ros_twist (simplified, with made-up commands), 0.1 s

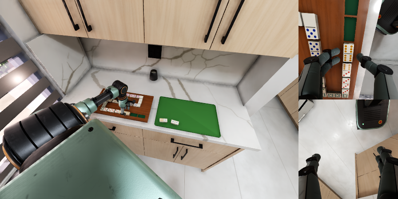R 228 -271 119, 0 -10 -99, 5 99 -10, 126, tips 0 -75 146, 12 74 147, -12 74 147. L 389 509 55, 0 0 -100, -87 -49 0, 38, tips 0 28 146, 12 -27 147, -12 -27 147. Base. Head 40 50. Camera 110 52 783, 49 42 -76, 64 -77 0

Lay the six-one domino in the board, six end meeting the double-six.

right_twist: {linear: {x: 0.000, y: 0.000, z: 0.000}, angular: {x: 0.00, y: 0.00, z: 0.00}}
right_gripper: {position: 0.126}
right_thumb: {thumb_x: 0.000, thumb_y: 0.000, thumb_z: 0.000}
right_index: {index_x: 0.000, index_y: 0.000, index_z: 0.000}
right_middle: {middle_x: 0.000, middle_y: 0.000, middle_z: 0.000}
left_twist: {linear: {x: 0.049, y: -0.098, z: 0.016}, angular: {x: 0.01, y: 0.00, z: 0.08}}
left_gripper: {position: 0.043}
left_thumb: {thumb_x: 0.000, thumb_y: -0.004, thumb_z: -0.009}
left_index: {index_x: 0.000, index_y: 0.000, index_z: 0.000}
left_middle: {middle_x: 0.000, middle_y: 0.000, middle_z: 0.000}
cmd_vel: {linear: {x: 0.000, y: 0.000}, angular: {z: 0.00}}
head: {pan: 0.00, tilt: 0.00}
